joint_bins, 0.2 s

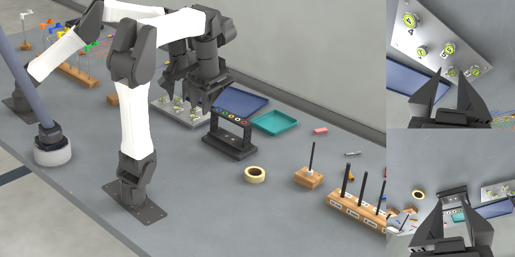R joints 9 -3 97 76 92 10, 308 -256 163, 17 0 -99, 1 100 0, 42. L joints 34 51 50 72 94 63, 449 6 40, 14 -2 -99, -49 86 -9, 40. Camera -579 -1245 885, 57 65 -51, 76 -65 3

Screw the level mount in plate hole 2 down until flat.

128 128 128 128 128 128 143 122 124 142 131 121 211 137
